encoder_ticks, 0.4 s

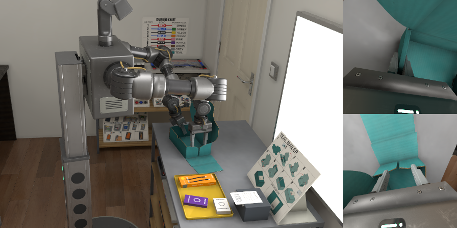R joints 85 9 -113 90 -67 -5 79, 492 -85 882, 0 0 -100, -100 -4 0, 60. L joints 78 17 -119 104 -57 -43 -4, 502 135 836, 43 -1 -90, 4 -100 3, 11. Torso joints 819. Base. Camera -246 -1581 1821, 33 84 -43, 94 -34 5
3016,2154,766,3074,1291,1994,2942,60,2937,2242,695,3230,1398,1555,1997,11,819,0,0,2048

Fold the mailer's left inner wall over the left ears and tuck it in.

3004,2150,759,3056,1301,1991,2930,60,2945,2235,696,3230,1369,1562,2016,0,819,0,0,2047
